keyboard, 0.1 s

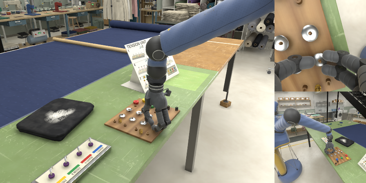R 76 555 812, 0 100 0, 58 0 -82, 12, tips 0 -22 159, 15 13 161, -15 13 161. Base. Camera 1422, 0 43 90, 100 0 0

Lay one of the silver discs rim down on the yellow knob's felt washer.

> a1 r9 s1 x12
